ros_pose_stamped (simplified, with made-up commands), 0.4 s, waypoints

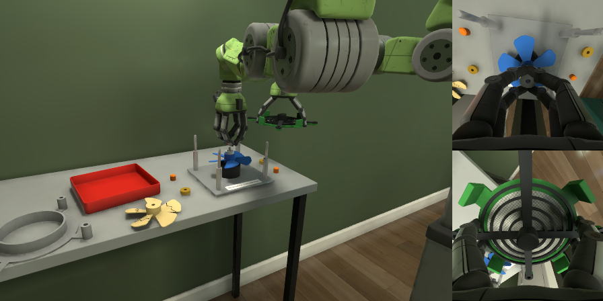R 556 -225 969, 0 0 -100, -76 -65 0, 126, tips 18 -80 142, 18 81 142, -18 82 142, -18 -81 141. L 528 21 945, 0 0 -100, -1 -100 0, 0, tips 19 4 146, 18 -5 146, -18 -6 146, -18 7 146. Base. Camera -171 519 1205, 78 -54 -32, -56 -83 2
right_pose: {position: {x: 0.5557, y: -0.2248, z: 0.9695}, orientation: {x: -0.909, y: 0.417, z: 0.000, w: 0.001}}
right_gripper: {position: 0.1261}
right_thumb: {thumb_x: 0.0180, thumb_y: -0.0804, thumb_z: 0.1420}
right_index: {index_x: 0.0184, index_y: 0.0815, index_z: 0.1420}
right_middle: {middle_x: -0.0184, middle_y: 0.0819, middle_z: 0.1417}
right_ring: {ring_x: -0.0184, ring_y: -0.0814, ring_z: 0.1413}
left_pose: {position: {x: 0.5278, y: 0.0212, z: 0.9453}, orientation: {x: -1.000, y: 0.003, z: 0.001, w: 0.000}}
left_gripper: {position: 0.0000}
left_thumb: {thumb_x: 0.0191, thumb_y: 0.0045, thumb_z: 0.1458}
left_index: {index_x: 0.0184, index_y: -0.0053, index_z: 0.1460}
left_middle: {middle_x: -0.0184, middle_y: -0.0060, middle_z: 0.1462}
left_ring: {ring_x: -0.0184, ring_y: 0.0072, ring_z: 0.1464}
base: {forward: 0.0000, left: 0.0000, turn_left: 0.000}

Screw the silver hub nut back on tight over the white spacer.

right_pose: {position: {x: 0.5559, y: -0.2252, z: 0.9697}, orientation: {x: -0.909, y: 0.418, z: -0.002, w: -0.001}}
right_thumb: {thumb_x: 0.0171, thumb_y: -0.0606, thumb_z: 0.1481}
right_index: {index_x: 0.0204, index_y: 0.0564, index_z: 0.1501}
right_middle: {middle_x: -0.0164, middle_y: 0.0579, middle_z: 0.1497}
right_ring: {ring_x: -0.0164, ring_y: -0.0604, ring_z: 0.1483}
left_pose: {position: {x: 0.5283, y: 0.0217, z: 0.9416}, orientation: {x: -1.000, y: 0.004, z: 0.001, w: 0.000}}
left_thumb: {thumb_x: 0.0189, thumb_y: -0.0026, thumb_z: 0.1425}
left_index: {index_x: 0.0184, index_y: 0.0076, index_z: 0.1399}
left_middle: {middle_x: -0.0184, middle_y: 0.0073, middle_z: 0.1401}
left_ring: {ring_x: -0.0184, ring_y: -0.0068, ring_z: 0.1400}
